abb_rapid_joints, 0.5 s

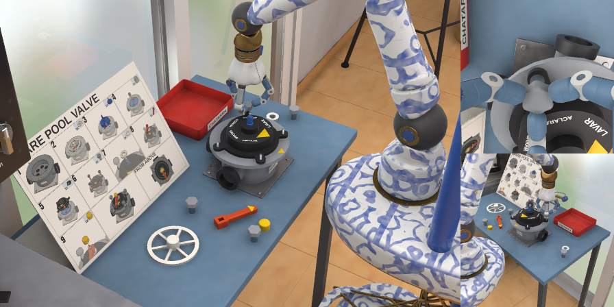R joints 10 21 10 107 -5 52 -158, 491 -15 127, 0 -1 -100, -94 33 0, 24, tips 0 -20 131, 18 9 132, -17 9 132. Torso joints 488. Base. Camera -188 1262 1195, 38 -66 -64, -87 -49 0
MoveAbsJ [9.7,21.2,9.5,107.3,-4.8,51.8,-158.3], vmax, fine, tool0;
g_MoveTo 23.6;
Set_thumb [0.0,-20.0,131.1];
Set_index [18.4,8.9,131.9];
Set_middle [-16.6,9.2,131.7];
Set_torso [488.4];
Set_base [0.0,0.0,0.0];

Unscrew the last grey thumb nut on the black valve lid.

MoveAbsJ [5.7,21.1,4.7,107.2,-2.7,51.8,-140.2], vmax, fine, tool0;
g_MoveTo 29.5;
Set_thumb [0.0,-23.6,131.5];
Set_index [21.1,10.4,132.3];
Set_middle [-19.2,10.8,132.3];
Set_base [0.0,-0.1,0.0];
